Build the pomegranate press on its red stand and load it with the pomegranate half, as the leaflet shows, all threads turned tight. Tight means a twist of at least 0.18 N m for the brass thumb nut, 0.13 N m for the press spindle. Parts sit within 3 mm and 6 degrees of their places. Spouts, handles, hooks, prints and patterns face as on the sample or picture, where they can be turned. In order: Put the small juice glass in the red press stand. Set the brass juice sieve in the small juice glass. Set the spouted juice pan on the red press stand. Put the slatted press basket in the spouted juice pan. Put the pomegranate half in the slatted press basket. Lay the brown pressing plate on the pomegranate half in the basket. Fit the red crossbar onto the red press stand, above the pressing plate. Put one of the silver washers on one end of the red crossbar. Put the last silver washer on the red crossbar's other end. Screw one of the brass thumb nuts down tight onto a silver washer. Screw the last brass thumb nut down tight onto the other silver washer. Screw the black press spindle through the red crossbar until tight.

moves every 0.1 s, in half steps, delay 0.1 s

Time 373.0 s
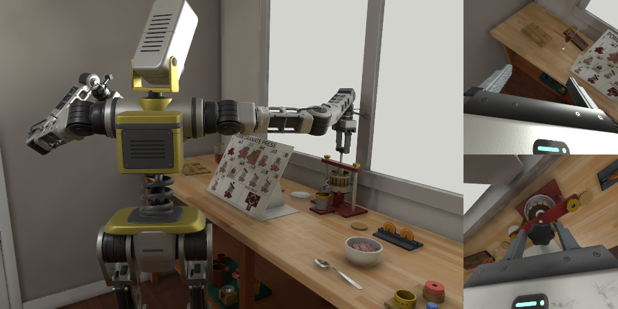C513 R610584609501600500517499401062e570545551 L383550647540564565585500447110e330566571

hold
R500496500
R500478500
R499462498502500499519
R495458491504496489500
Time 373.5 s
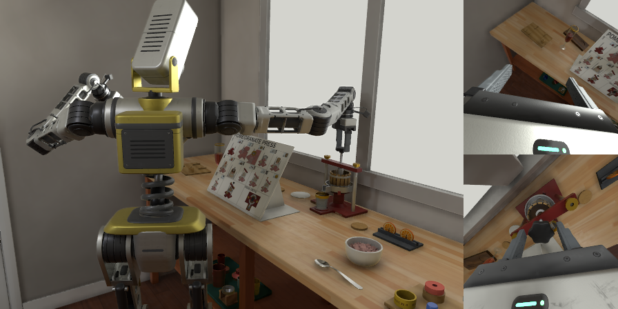C513 R610581609501600500515500401062e570545552 L383550647540564565585500447110e330566571

R487464484506492477500
R480472479509486469500
R475478477511484468500
R472482476511486468500
R474482475512486467500
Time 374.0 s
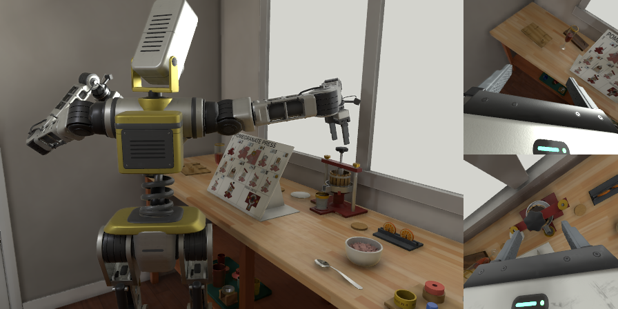C513 R606573604526596508526501403081e571528533 L383550647540564565585500447110e330566571

R476482474512486467500
R476480474511486468500
R475482477509486469500
R478482480508486471500
R484486486505490479500
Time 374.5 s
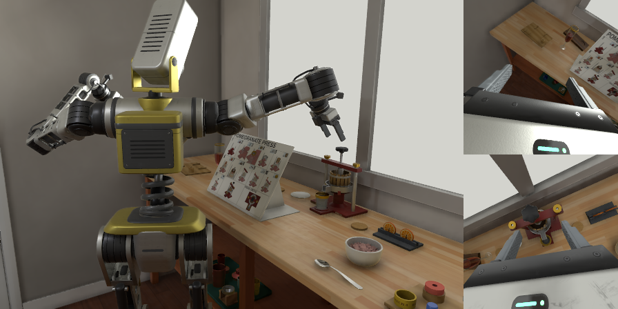C513 R599567597552582523539501408081e564514515 L383550647540564565585500447110e330566571

R489492492504494487500
R496498496
hold
hold
hold
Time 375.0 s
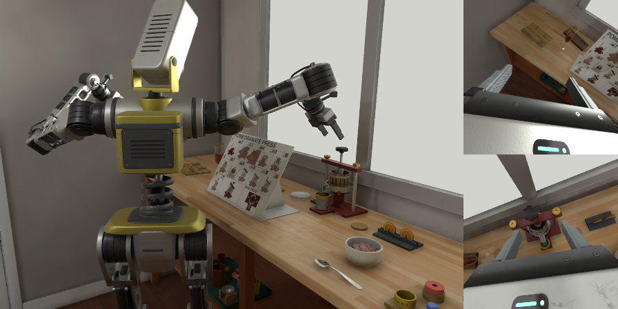C513 R597566595558577527542500409081e561512509 L383550647540564565585500447110e330566571

hold
hold
hold
hold
hold
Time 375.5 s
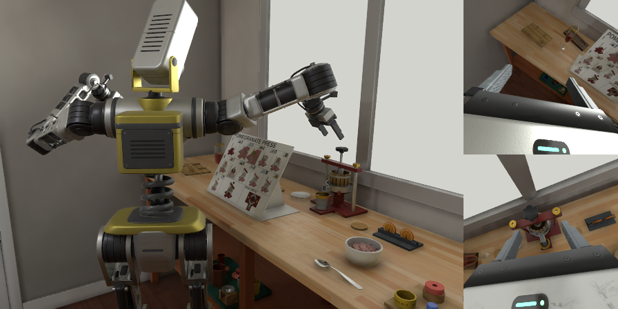C513 R597566595558577527542500409081e561512509 L383550647540564565585500447110e330566571

hold
hold
hold
hold
hold
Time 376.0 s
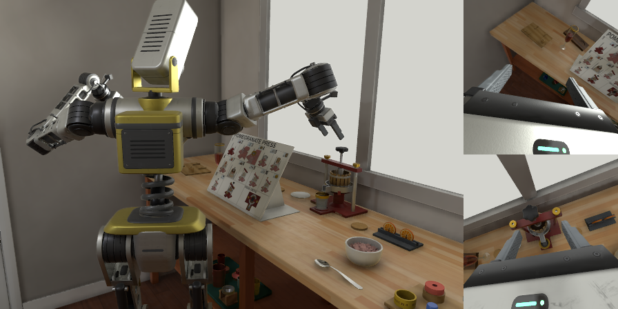C513 R597566595558577527542500409081e561512509 L383550647540564565585500447110e330566571

done
